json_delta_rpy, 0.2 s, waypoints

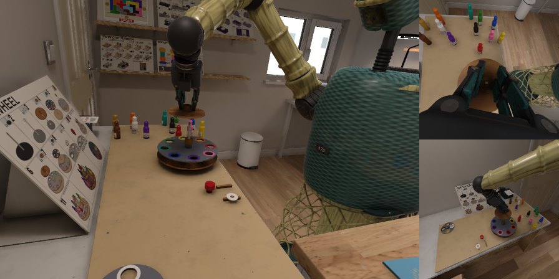R 670 -143 1105, -23 -53 -81, -91 41 -1, 27. Camera 883 577 1282, -36 -86 -38, -93 35 9

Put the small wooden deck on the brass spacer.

{"arm": {"position": {"x": -12.2, "y": -2.3, "z": -20.0}, "rotation": {"roll": 0.8, "pitch": 0.7, "yaw": -0.8}, "grip": 0.15}}
